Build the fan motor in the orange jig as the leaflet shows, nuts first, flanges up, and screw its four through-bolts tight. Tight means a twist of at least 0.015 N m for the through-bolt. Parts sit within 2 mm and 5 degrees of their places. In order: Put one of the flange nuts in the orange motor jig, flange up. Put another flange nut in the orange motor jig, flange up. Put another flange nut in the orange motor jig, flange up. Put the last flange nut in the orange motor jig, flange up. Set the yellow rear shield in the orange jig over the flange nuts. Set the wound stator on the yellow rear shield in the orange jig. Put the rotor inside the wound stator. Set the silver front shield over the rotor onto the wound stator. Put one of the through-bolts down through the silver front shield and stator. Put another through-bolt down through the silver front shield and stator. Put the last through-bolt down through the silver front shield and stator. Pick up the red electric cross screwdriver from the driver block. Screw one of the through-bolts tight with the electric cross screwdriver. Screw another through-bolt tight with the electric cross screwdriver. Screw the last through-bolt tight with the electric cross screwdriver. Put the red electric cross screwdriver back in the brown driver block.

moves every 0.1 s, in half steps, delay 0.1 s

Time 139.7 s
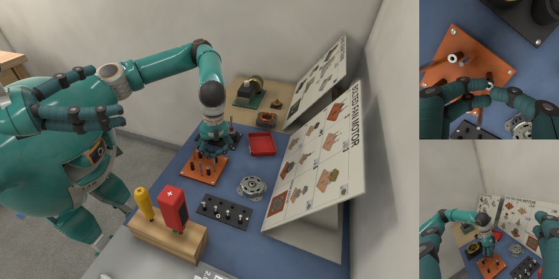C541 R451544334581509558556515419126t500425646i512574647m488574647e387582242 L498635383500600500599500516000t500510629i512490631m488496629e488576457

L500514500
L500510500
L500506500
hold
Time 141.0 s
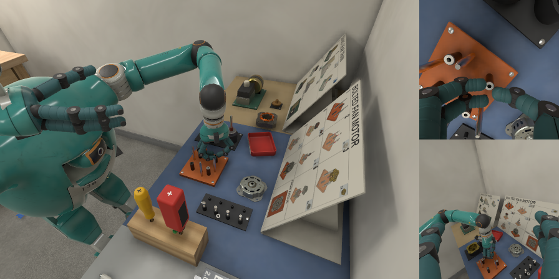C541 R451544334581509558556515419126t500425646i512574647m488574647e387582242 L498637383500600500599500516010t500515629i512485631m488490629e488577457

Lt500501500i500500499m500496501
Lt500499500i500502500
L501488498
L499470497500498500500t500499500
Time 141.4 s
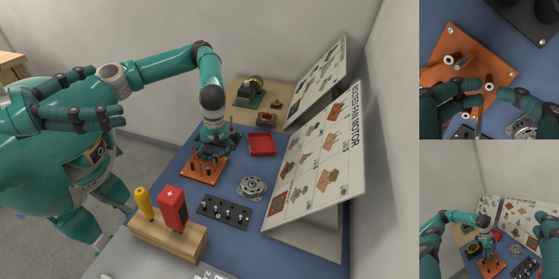C541 R451544334581509558556515419126t500425646i512574647m488574647e387582242 L498637383500600500599500516016t500517630i512484631m488485630e488576457

L500450486500490500500
L502436466500478500500e506466464
L503442438501468498500e515472438
L503470415501464498500e520490418
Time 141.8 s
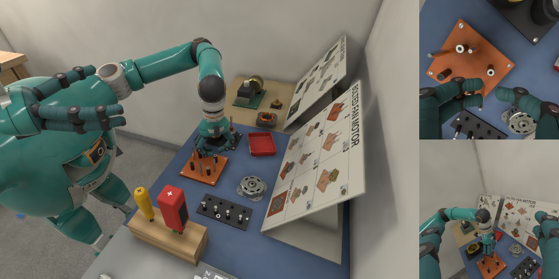C541 R451544334581509558556515419126t500425646i512574647m488574647e387582242 L498625378500600500596500527015t500517629i512485631m488485630e490571450

L504494403502464501500e521504402
L504500399500464500500e515500401
L502502398500464500500
L503500396498464499500
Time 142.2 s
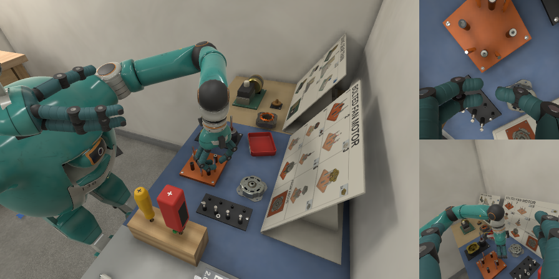C541 R451544334581509558556515419126t500425646i512574647m488574647e387582242 L499624360500600501587500549015t500517629i512485631m488485630e493571434

L505510402498464499500
L504524406499464497500
L502546426499466497500
L501568453498470499500
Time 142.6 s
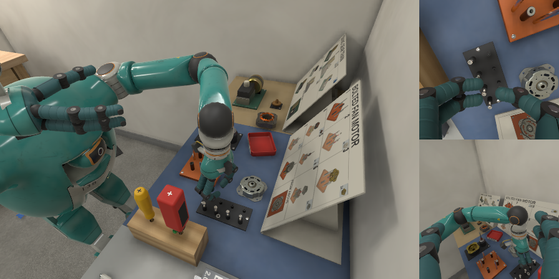C541 R451544334581509558556515419126t500425646i512574647m488574647e387582242 L500627336500600501568500573015t500517629i512485631m488485630e491574408

L502574478498480499500
L503560492498492499500
L500538500
L499514502500500500500
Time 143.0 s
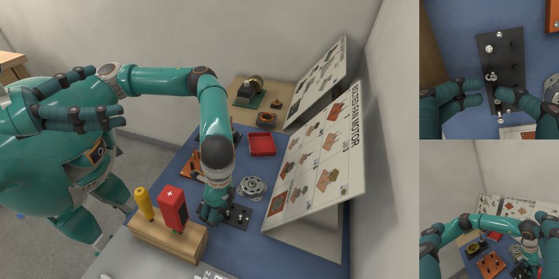C541 R451544334581509558556515419126t500425646i512574647m488574647e387582242 L500641332500600500559500581015t500517629i512485631m488485630e491581406

L500502500
hold
hold
L499514502
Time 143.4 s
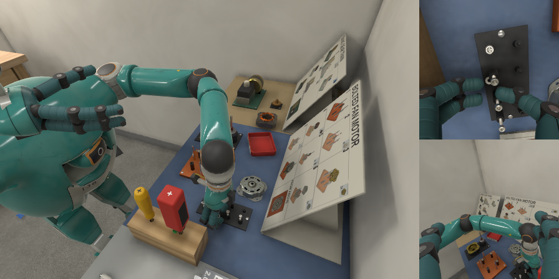C541 R451544334581509558556515419126t500425646i512574647m488574647e387582242 L500642332500600500559500581015t500517629i512485631m488485630e491581406

L498524503
L499520502497500501500
hold
L500502500500500500500
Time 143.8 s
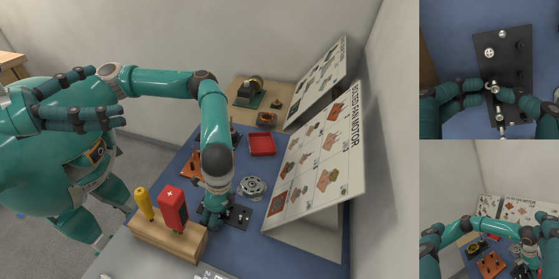C541 R451544334581509558556515419126t500425646i512574647m488574647e387582242 L500645332500600499559501581015t500517629i512485631m488485630e491583407

hold
L500500500t500496500i500505500m500504501
Lt500495500
Li500505500m500505500
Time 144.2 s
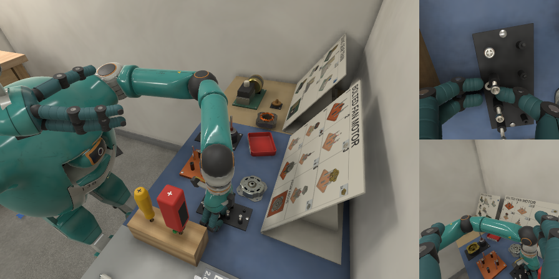C541 R451544334581509558556515419126t500425646i512574647m488574647e387582242 L500645332500600500559500581014t500516629i512485631m488485630e491583406

Lt500496500i500505500m500506500
Lt500497500i500505500m500505500
Lt500497500i500505500m500505500
Lt500500499i500501499m500501499
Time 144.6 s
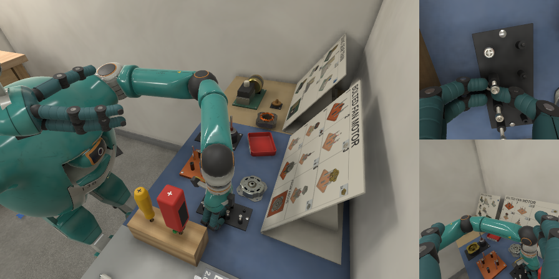C541 R451544334581509558556515419126t500425646i512574647m488574647e387582242 L500645332500600500559500581003t500511630i512491632m488492631e491583406

Lt500498498i500503498m500501499
Lt500497497i500503497m500500498
Lt500496498i500504498m500502499
hold
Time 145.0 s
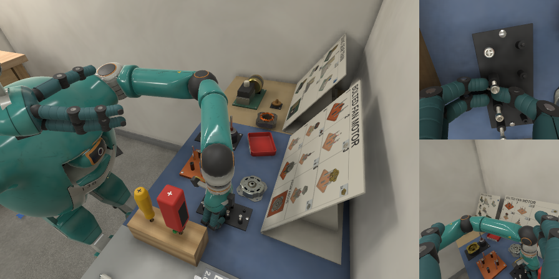C541 R451544334581509558556515419126t500425646i512574647m488574647e387582242 L500645332500600500559500581002t500511630i512491631m488494630e491583406

Lt500496498
hold
L500500500i500505498
L500490500
L500474500
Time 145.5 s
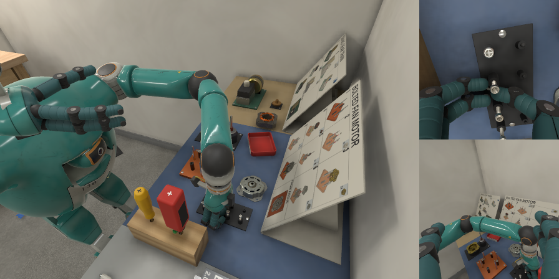C541 R451544334581509558556515419126t500425646i512574647m488574647e387582242 L500644332500600500559500581000t500511629i512491631m488495629e491582406

L499450502
L496430507
L490418524
L480422544500502500500
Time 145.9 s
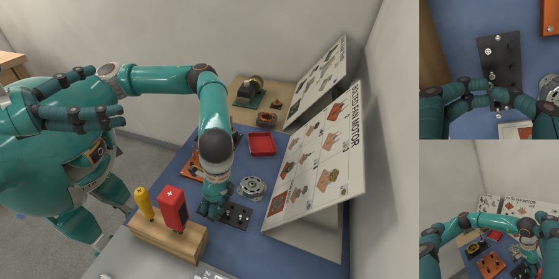C541 R451544334581509558556515419126t500425646i512574647m488574647e387582242 L499633333500600499559500581000t500510629i512491631m488495629e491578407

L470452566
L463480583502504501500
L459496592e508488590
L456500593502502501500e501490590
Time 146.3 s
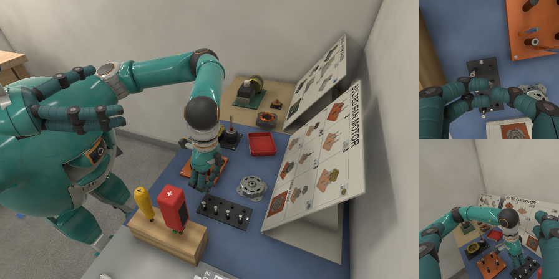C541 R451544334581509558556515419126t500425646i512574647m488574647e387582242 L491624351500600499561500579000t500510629i512491631m488495629e493571426

L456502593502502501500e494490588
L457504591
L463522583501502503500
L469540568
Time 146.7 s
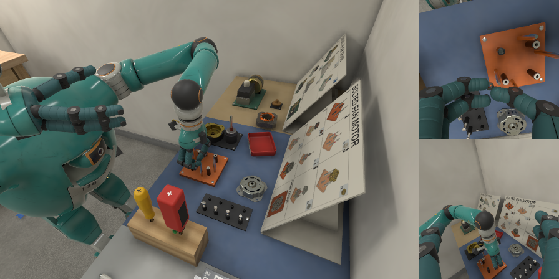C541 R451544334581509558556515419126t500425646i512574647m488574647e387582242 L482626370501600499562500579000t500510629i512491631m488495629e491570445

L481548542502502501500
L491542518502502501500
L497526505
L499510502
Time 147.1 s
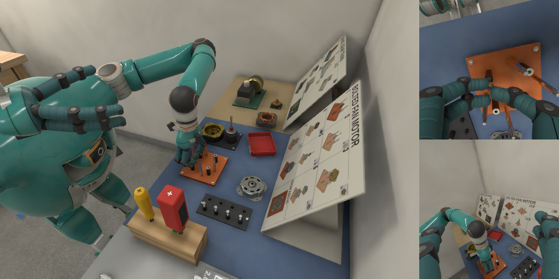C541 R451544334581509558556515419126t500425646i512574647m488574647e387582242 L480634376500600500563500578000t500510629i512491631m488495629e490573450

hold
hold
L498506499
L497512498
L497512498
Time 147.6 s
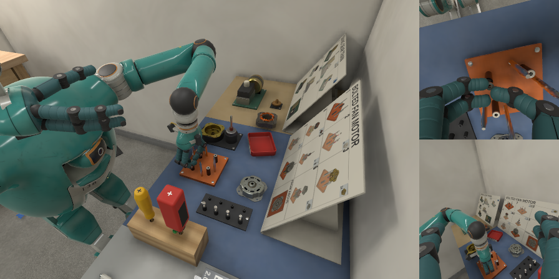C541 R451544334581509558556515419126t500425646i512574647m488574647e387582242 L479635376500600500563500578000t500510629i512491631m488495629e490574450

L498510499
hold
hold
L500502500500496500500
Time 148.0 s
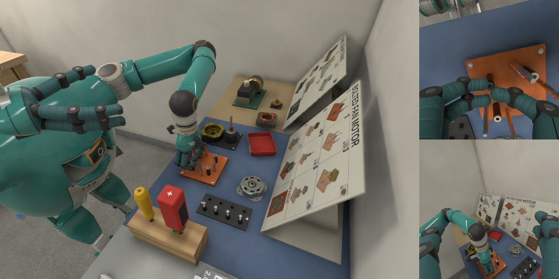C541 R451544334581509558556515419126t500425646i512574647m488574647e387582242 L479636376500600500563500578000t500511629i512491631m488495629e490574449

L500500500500494500500
L500500500500494500500i500506497m500501500
L500502500500498500500
L500502500500508500500
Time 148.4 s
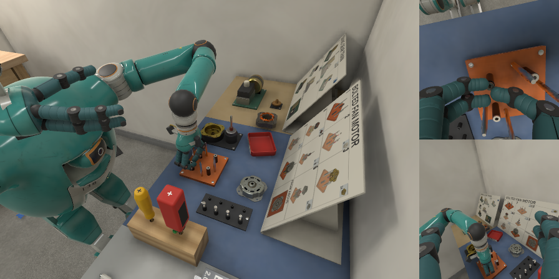C541 R451544334581509558556515419126t500425646i512574647m488574647e387582242 L479636376500600500560500580000t500511629i512491631m488496629e490574450

L500502500500516500500t500497499
L498502499500518500500
L498502499500518500500
L498504499500518500500
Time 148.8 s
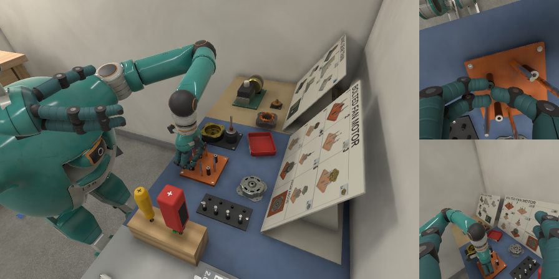C541 R451544334581509558556515419126t500425646i512574647m488574647e387582242 L479636376500600500568500573000t500511629i512491631m488496629e490575449

L498504499500518500500
L498504499500520500500
L498504499501518503500
L500506500501512503500
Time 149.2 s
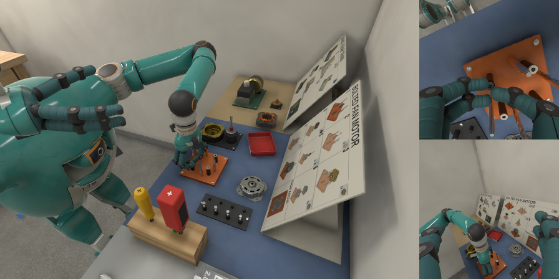C541 R451544334581509558556515419126t500425646i512574647m488574647e387582242 L479636376501600500577500564000t500511629i512491631m488496629e490575449

L500510500
hold
L500508500500500500500
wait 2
L500504500500490500500
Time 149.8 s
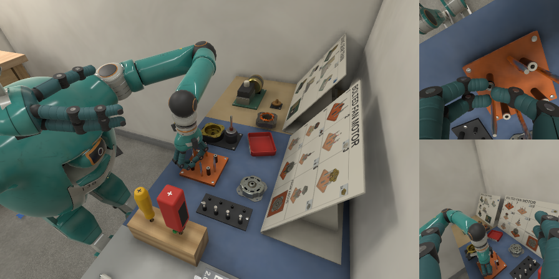C541 R451544334581509558556515419126t500425646i512574647m488574647e387582242 L479636376500600500580500560000t500511629i512491631m488496629e490575449

L499500502500482500500
L500500500500486500500
L500502500500496500500
L500502500500510500500e499494497
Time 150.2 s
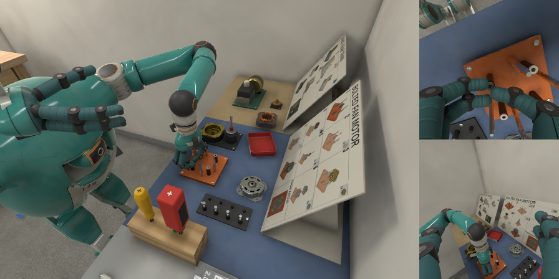C541 R451544334581509558556515419126t500425646i512574647m488574647e387582242 L479636376500600500574500567000t500511629i512491631m488496629e490575449

L497502501500520500500
L497504501500524500500
L497504501500526500500
L497504501500526500500
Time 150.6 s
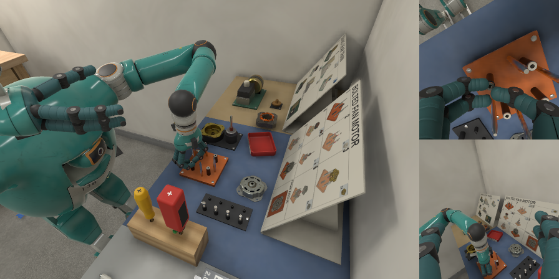C541 R451544334581509558556515419126t500425646i512574647m488574647e387582242 L479636376500600500583500556000t500511629i512492631m488496629e490574449

L497504501500526500500
L499504502500526500500
L499504502500526500500
L499504502502524501500
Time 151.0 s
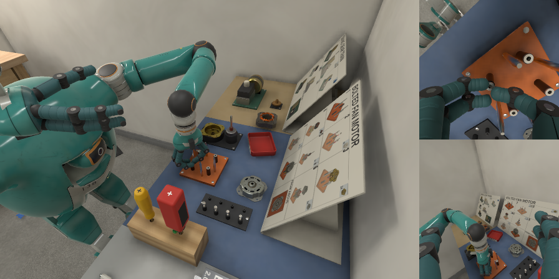C541 R451544334581509558556515419126t500425646i512574647m488574647e387582242 L478636376500600500592500539000t500511629i512491631m488496629e490575449

L499504502502524501500
L499504502500526500500
L499504502500526500500
L499502502500526500500
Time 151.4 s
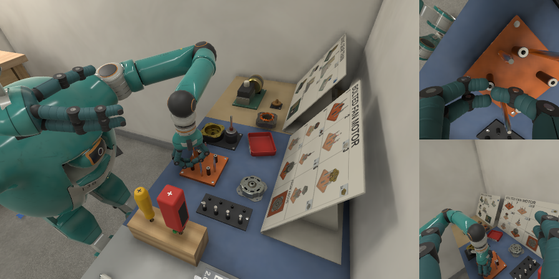C541 R451544334581509558556515419126t500425646i512574647m488574647e387582242 L478636376500600500597500524000t500511629i512491631m488496629e491575449

L499500502500526500500
L499500502500526500500
L499502502500524500500t500497499i500506496
L501504503500514500500
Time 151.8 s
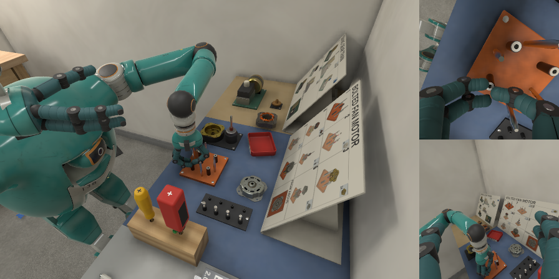C541 R451544334581509558556515419126t500425646i512574647m488574647e387582242 L478636376500600500600500505000t500511629i512491631m488496629e491576449

L501506503
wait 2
Lt500498500i500503499
Lt500500501i500501500
Lt500502500i500499500m500498500
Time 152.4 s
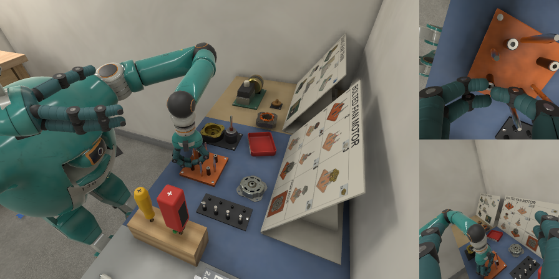C541 R451544334581509558556515419126t500425646i512574647m488574647e387582242 L478637376500600500600500498000t500511629i512491631m488496629e491576449

Lt500503500i500497500m500497500
Lt500505500i500495500m500495500
Lt500507501i500493501m500491501
Lt500508501i500492501m500492501
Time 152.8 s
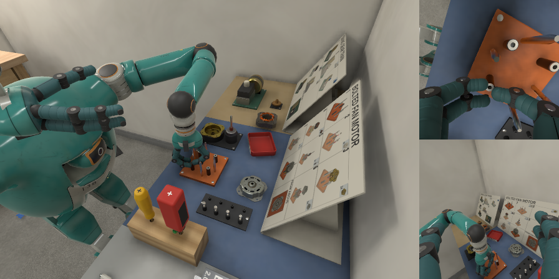C541 R451544334581509558556515419126t500425646i512574647m488574647e387582242 L478637376500600500600500498005t500513629i512489630m488493629e491576449

Lt500504501i500493501m500494501
Lt500499500i500498500
Lt500498500i500501500
L500496500m500499501
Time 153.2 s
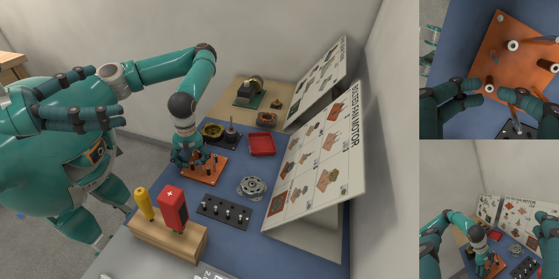C541 R451544334581509558556515419126t500425646i512574647m488574647e387582242 L478637376500600500600500499017t500518630i512483631m488486630e491577449

L500488500m500499500e498486499
L500486500
hold
hold
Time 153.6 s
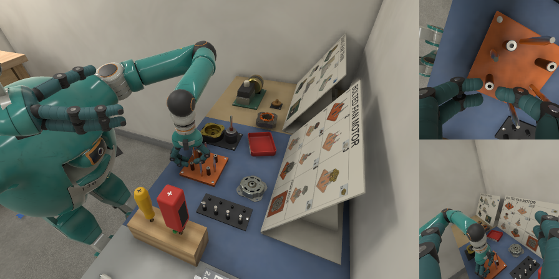C541 R451544334581509558556515419126t500425646i512574647m488574647e387582242 L478635376500600500600500499015t500517630i512484631m488485630e490575449

hold
L501468503500496500500t500504500i500496500m500495500
L504436509500488500500
L514422527500472500500t500504500
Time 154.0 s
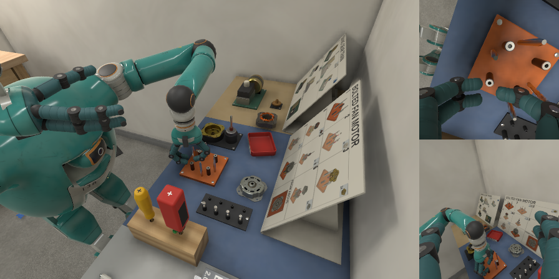C541 R451544334581509558556515419126t500425646i512574647m488574647e387582242 L478628377500600500600500502021t500519630i512482631m488482630e490571451

L520430548500460500500
L529456570500454500500
L535482588500452500500
L538498594502452501500
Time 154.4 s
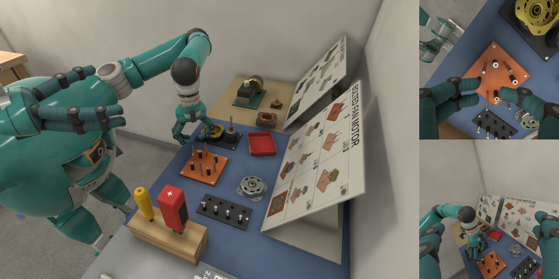C541 R451544334581509558556515419126t500425646i512574647m488574647e387582242 L484618391500600500594500535024t500521630i512480631m488480630e482566466

L538500594502454501500
L538500594500454500500
L538500594500454500500
L538504594502452501500
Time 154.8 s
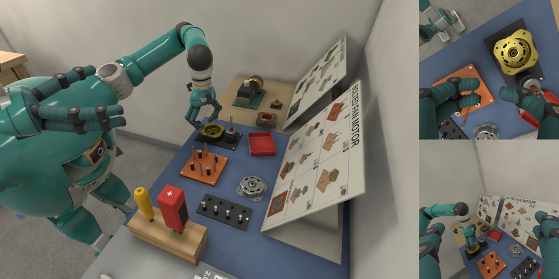C541 R451544334581509558556515419126t500425646i512574647m488574647e387582242 L492618411500600499576500564024t500521630i512480631m488480630e469565483

L537512591503452499500
L530538573501454498500
L520562550500458500500
L511562528500472500500
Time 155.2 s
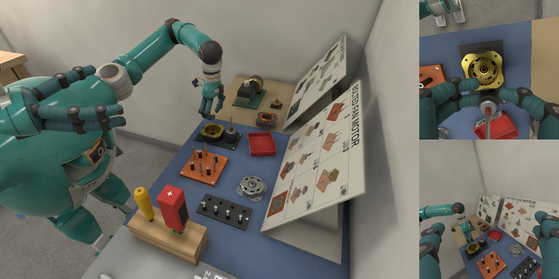C541 R451544334581509558556515419126t500425646i512574647m488574647e387582242 L498626427500600500550501586024t500521630i512480631m488480630e460565491

L506548513501484498500
L501526506
L500508500
L498500499500500500500
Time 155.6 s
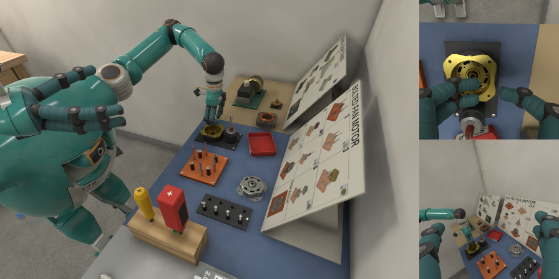C541 R451544334581509558556515419126t500425646i512574647m488574647e387582242 L499633429500600500544500590024t500521630i512480631m488480630e459565492

hold
L500502500
L502518501
L502536501500498500500
L500540500
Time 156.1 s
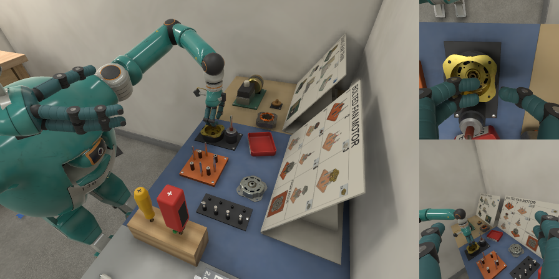C541 R451544334581509558556515419126t500425646i512574647m488574647e387582242 L499634429500600500544500590024t500521630i512480631m488480630e459566492

L500532500
L500518500
hold
hold
